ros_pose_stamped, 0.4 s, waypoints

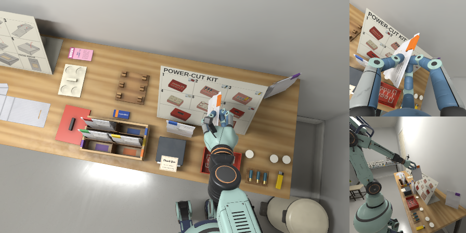R 442 -12 424, 79 -14 -59, -15 -99 3, 6, tips 0 -16 147, 7 5 145, -4 6 146. Base. Camera 272 140 1222, 21 -1 -98, -6 -100 0
pose: {position: {x: 0.4417, y: -0.0120, z: 0.4239}, orientation: {x: 0.890, y: -0.058, z: 0.450, w: 0.049}}
gripper: {position: 0.0055}
thumb: {thumb_x: 0.0000, thumb_y: -0.0162, thumb_z: 0.1467}
index: {index_x: 0.0075, index_y: 0.0051, index_z: 0.1446}
middle: {middle_x: -0.0043, middle_y: 0.0056, middle_z: 0.1458}
base: {forward: 0.0000, left: 0.0000, turn_left: 0.000}

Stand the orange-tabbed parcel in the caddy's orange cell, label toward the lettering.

pose: {position: {x: 0.4243, y: 0.0922, z: 0.4187}, orientation: {x: 0.879, y: 0.148, z: 0.449, w: -0.057}}
gripper: {position: 0.0000}
thumb: {thumb_x: 0.0000, thumb_y: -0.0032, thumb_z: 0.1405}
index: {index_x: -0.0029, index_y: -0.0014, index_z: 0.1380}
middle: {middle_x: 0.0074, middle_y: -0.0046, middle_z: 0.1370}
base: {forward: 0.0001, left: 0.0001, turn_left: 0.000}
